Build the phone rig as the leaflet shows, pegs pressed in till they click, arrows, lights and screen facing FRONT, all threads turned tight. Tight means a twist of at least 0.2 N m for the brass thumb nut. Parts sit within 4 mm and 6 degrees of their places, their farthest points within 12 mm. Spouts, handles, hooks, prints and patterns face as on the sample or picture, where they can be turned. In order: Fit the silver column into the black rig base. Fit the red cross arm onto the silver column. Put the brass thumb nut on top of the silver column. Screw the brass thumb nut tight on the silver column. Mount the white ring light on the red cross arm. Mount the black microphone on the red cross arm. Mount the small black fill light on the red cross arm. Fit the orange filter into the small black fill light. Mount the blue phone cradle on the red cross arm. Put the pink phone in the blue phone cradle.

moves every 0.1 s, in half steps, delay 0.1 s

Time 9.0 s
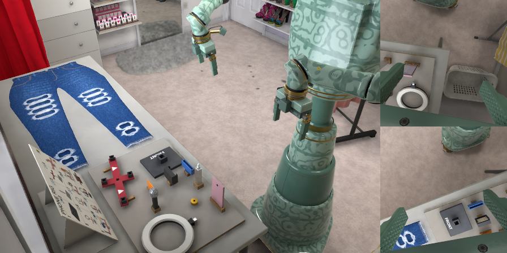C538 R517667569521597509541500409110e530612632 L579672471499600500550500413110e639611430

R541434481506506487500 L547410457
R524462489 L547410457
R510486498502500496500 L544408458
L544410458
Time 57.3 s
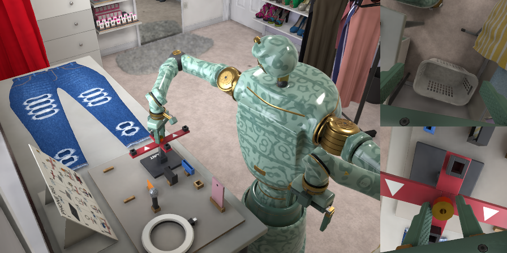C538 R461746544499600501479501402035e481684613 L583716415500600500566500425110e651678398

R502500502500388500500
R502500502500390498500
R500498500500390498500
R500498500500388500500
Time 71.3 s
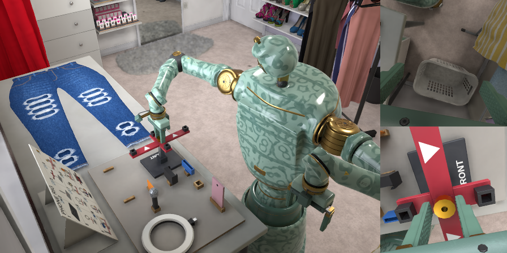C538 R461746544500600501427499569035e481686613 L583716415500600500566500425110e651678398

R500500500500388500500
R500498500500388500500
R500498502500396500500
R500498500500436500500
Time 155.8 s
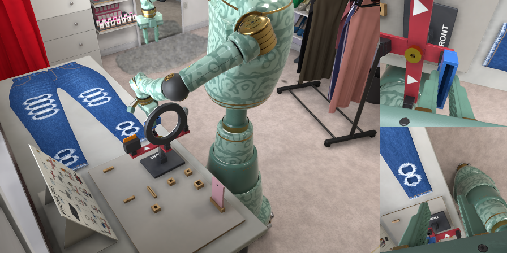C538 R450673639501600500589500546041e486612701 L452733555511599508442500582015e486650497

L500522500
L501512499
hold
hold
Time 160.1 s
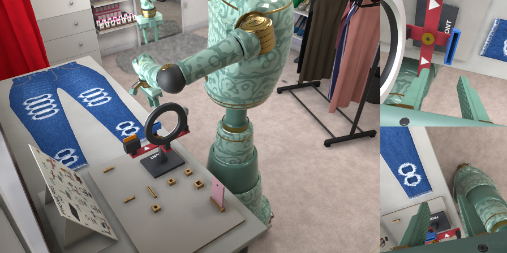C538 R450673639501600500589500546041e486612701 L459705554508599508442499582041e483633486

L539398477e504422460
L546410462497500500505e516428452
L554426444499500501500
L559446425499500501505
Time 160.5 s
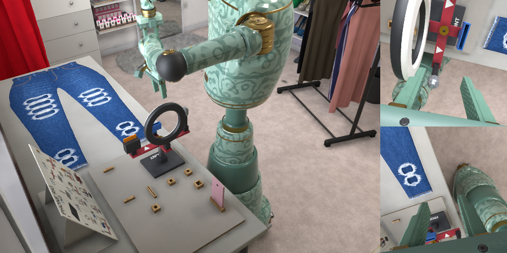C538 R450673639501600500589500546041e486612701 L468686546507600506443499582051e487617475

L563472416497500500500
L565494411497500500504
L563522413497502500500
L560544418496502501504
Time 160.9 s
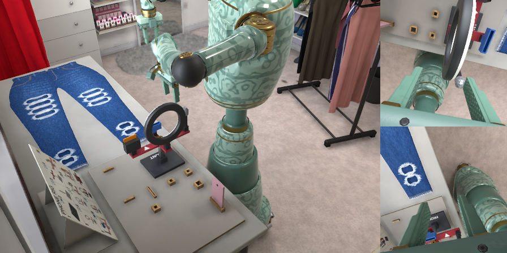C538 R450673639501600500589500546041e486612701 L481684528505600505443499582060e501616458

L557562427
L553572434499500501504
L550576436499500501500
L550574436497500503504
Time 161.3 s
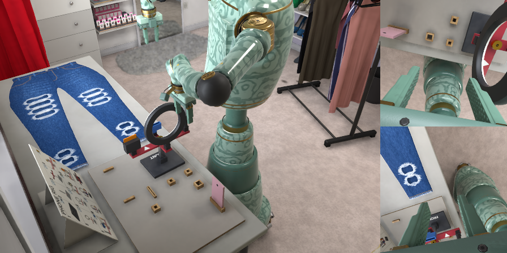C538 R450673639501600500589500546041e486612701 L494701511504600503443499582072e518625447

L550574436
L550574436497500503505
L550576436
L548574438497500503504
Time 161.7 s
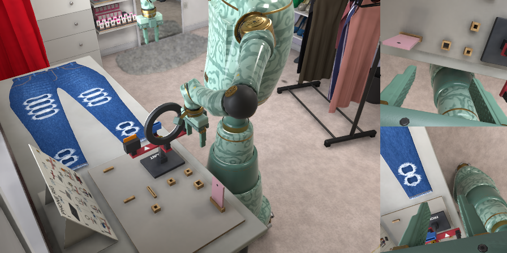C538 R450673639501600500589500546041e486612701 L503716499503600502443500582077e535630442

L550574436
L550574436497500503504
L556566439
L560558444
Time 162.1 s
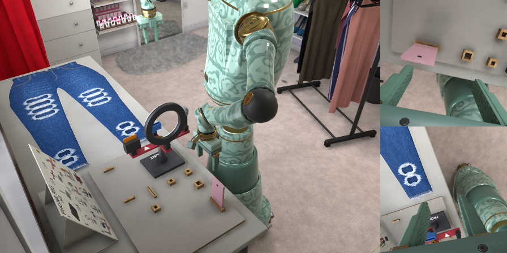C538 R450673639501600500589500546041e486612701 L516733484501600501444500583085e547631441

L548554460500500503500
L529548478
L513530493
hold
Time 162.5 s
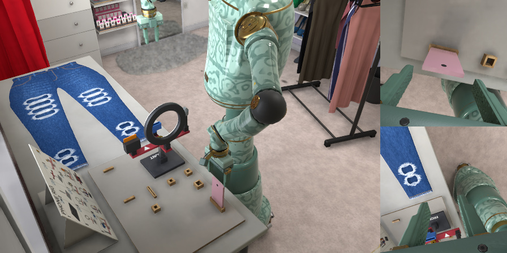C538 R450673639500600500589500546041e486612701 L521742480500600501444499583085e550632441

hold
L500498500
L500500500499500499500
L500504500505500490500
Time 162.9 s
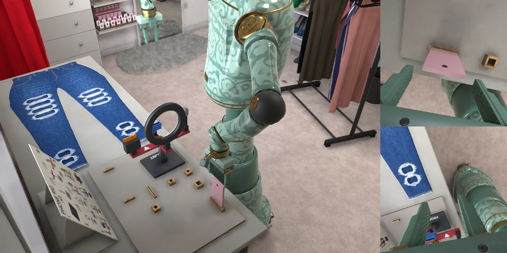C538 R450673639500600500589500546041e486612701 L521742480501600501444500583085e549633441

L499506499512500483500
L499506499515500481500
L499510501515500481500
L504530504509500486500e466516508
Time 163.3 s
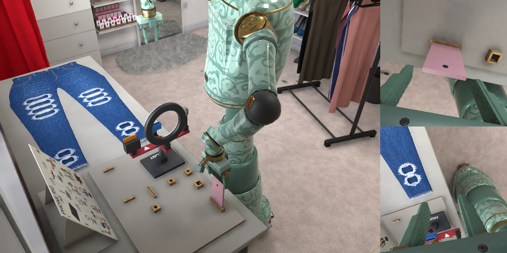C538 R450673639500600500589500546041e486612701 L521744480514599510444500583085e545633441

L508550506e464528512
L508544506
L507528504
L504512502
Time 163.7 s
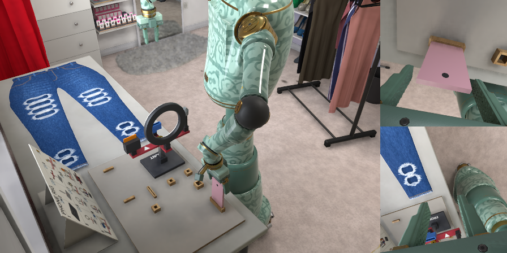C538 R450673639501600500589500546041e486612701 L523753481516598511444500583085e540639444

hold
L500500500
L500500500500500500478
hold
hold
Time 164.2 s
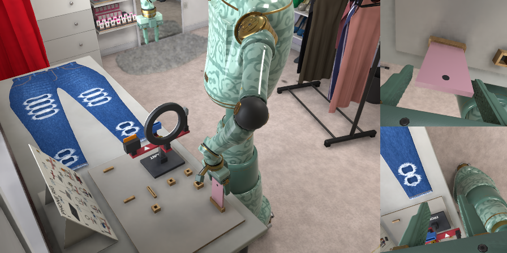C538 R450673639501600500589500546041e486612701 L523753481516598511444500583068e540639444

hold
hold
L500498500500500500494
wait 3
L500470500
L499442501
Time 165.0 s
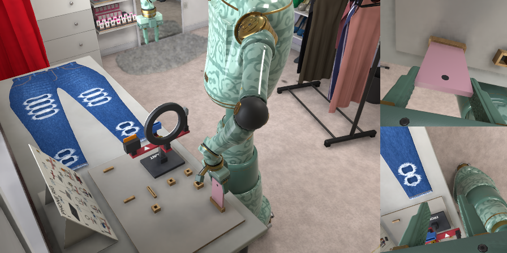C538 R450673639501600500589500546041e486612701 L523751481516598511444500583068e541637443

L497428503500498500500
L491422505500492500500
L473418515500482500500
L451414524500474500500
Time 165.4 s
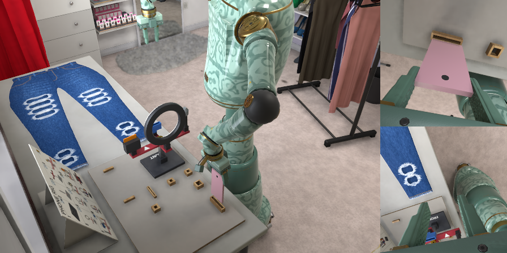C538 R450673639501600500589500546041e486612701 L521736482515598511440500580068e548629440

L434418532501470499500
L425426537501470499500
L421428539500470500500
L421428539500470500500
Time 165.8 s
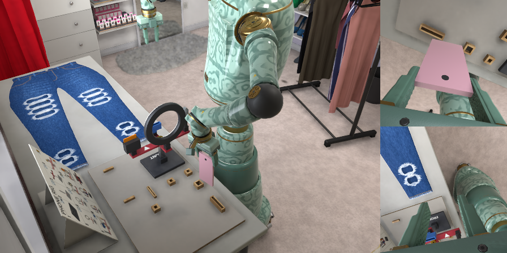C538 R450673639501600500589500546041e486612701 L505717490513598515422501563068e544626440

L421430539501470501500e450484506
L421430539501470501500e443480510
L420428537500470500500
L420428537500472500500
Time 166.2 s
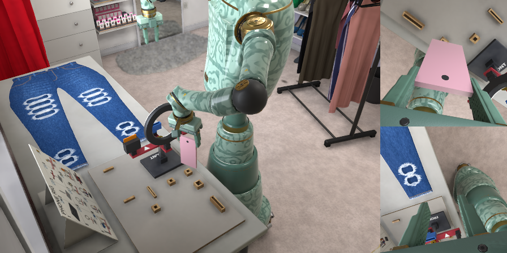C538 R450673639500600500589500546041e486612701 L490704497509598517412500547068e532622442

L420428537500472500500
L423430537500470500500
L423430537501470501500
L423430537500470503500
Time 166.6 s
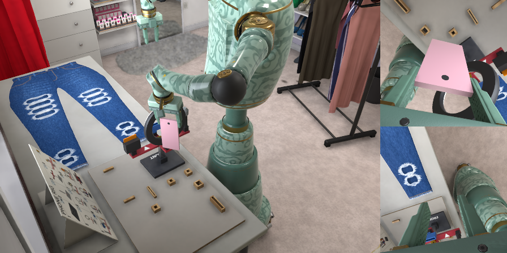C538 R450673639501600500589500546041e486612701 L473689505506598519403501526068e519616446

L423428537499470501500
L421428536500470500500
L420428537501472501500e442456544
L424432542501472501500e446456545
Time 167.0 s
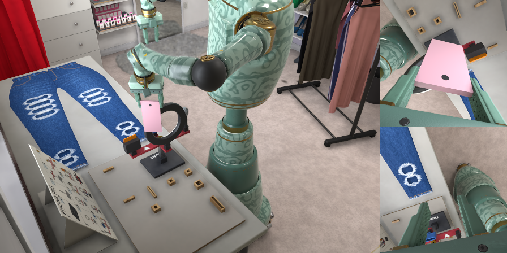C538 R450673639500600500589500546041e486612701 L456673513501598520400501504068e506608454

L435452559499468501500e443464554
L450480578499466501500e442474561
L476520586500468500500
L499550586501468501500
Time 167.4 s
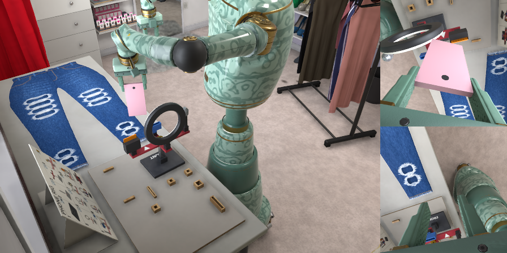C538 R450673639501600500589500546041e486612701 L443666527496598519402500480068e494602467

L519572578501470501500
L529580569500470500500
L532582566500470500500
L532584566500472500500
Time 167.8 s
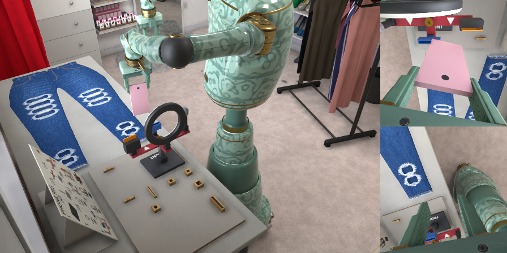C538 R450673638500600500589500546041e486612701 L447683545491598517410500456068e486608476

L529580560500476500500
L525572550500480500500
L518560530501486501500
L512550513
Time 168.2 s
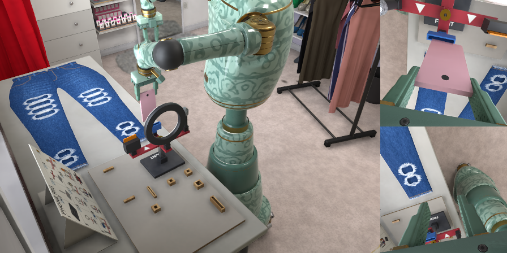C538 R450673639501600500589500546041e486612701 L451699555488598516418500442068e481615485

L507530502
hold
hold
hold
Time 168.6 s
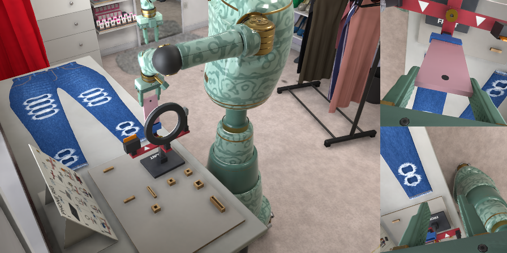C538 R450673639501600500589500546041e486612701 L452703556488598516419500442068e481618485

L498498507499500499500
L497500511
L497504508
L500510503
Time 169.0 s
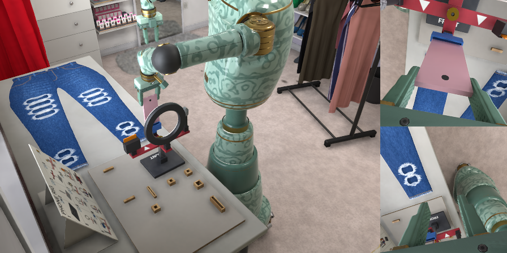C538 R450673639501600500589500546041e486612701 L451703557489598516419500442068e480619487

L503512500
L501512499
L500506500
hold
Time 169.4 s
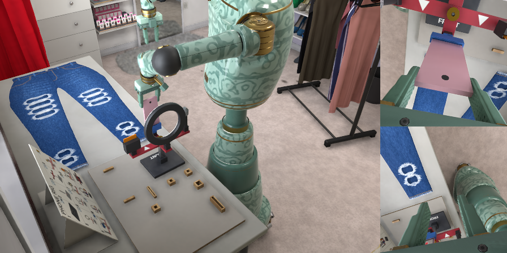C538 R450673639501600500589500546041e486612701 L451706557489598516419500442068e480620488

hold
hold
hold
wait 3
L500508500
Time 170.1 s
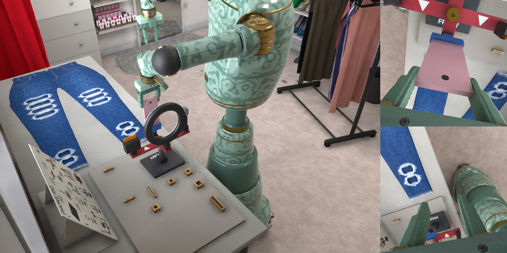C538 R450673639501600500589500546041e486612701 L451706557489598515419500442068e480620488

L500518500
L500522500
L500518503
L500508503
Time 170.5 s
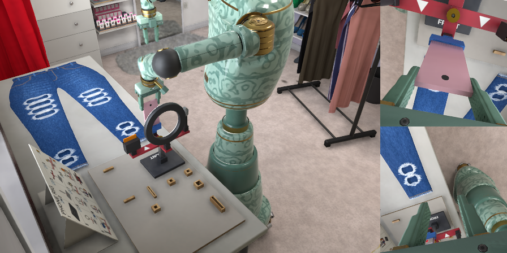C538 R450673639501600500589500546041e486612701 L451710557489598515418500442068e480623489

hold
L500498500
hold
hold
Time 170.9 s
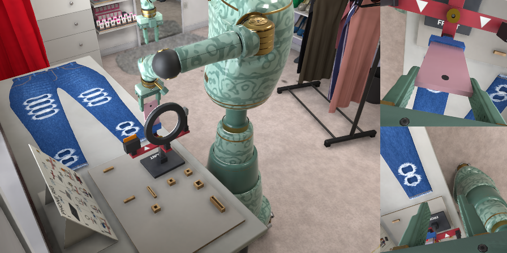C538 R450673639501600500589500546041e486612701 L451710557489598515418500442068e480624489

L500500500
L499502501
hold
hold
hold
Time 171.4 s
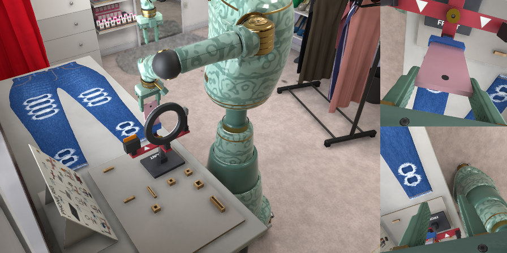C538 R450673639501600500589500546041e486612701 L451711557489598515418500442068e480624489

L501500501
L501502501
hold
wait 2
L499502501
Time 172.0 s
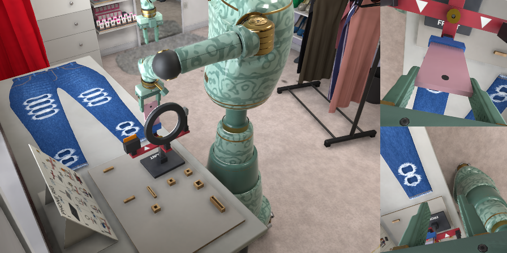C538 R450673639501600500589500546041e486612701 L451711557489598515418500442068e480624489

hold
hold
L500500500
hold
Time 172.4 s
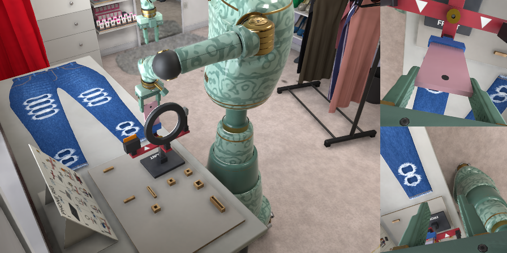C538 R450673639501600500589500546041e486612701 L451711557489598515418500442068e480625489

L500504500
L500506500
hold
L500508500
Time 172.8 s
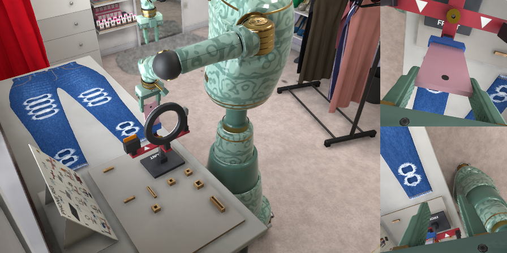C538 R450673639500600500589500546041e486612701 L451711557489598515418500442068e480625489

hold
hold
hold
L500504500
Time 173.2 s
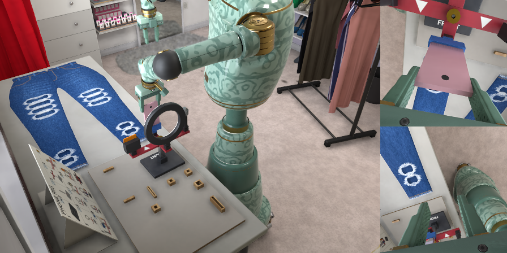C538 R450673639500600500589500546041e486612701 L451711557489598515418500442068e480625489

L499502501501500499516
hold
hold
hold
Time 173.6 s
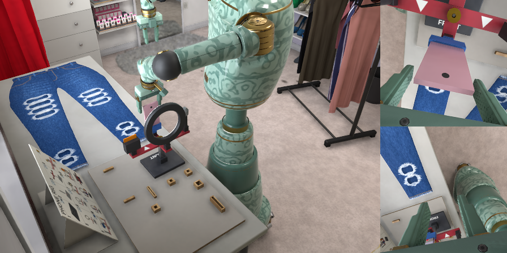C538 R450673639501600500589500546041e486612701 L451712558490598516418501442084e480625489

hold
hold
hold
hold
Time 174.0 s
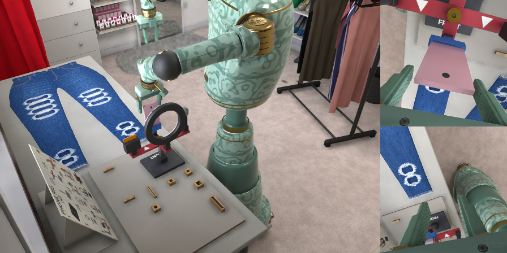C538 R450673639501600500589500546041e486612701 L451712558490598516418501442084e480625489

L501472499
L503446500500500500503
L504434502
L510432502500500500513
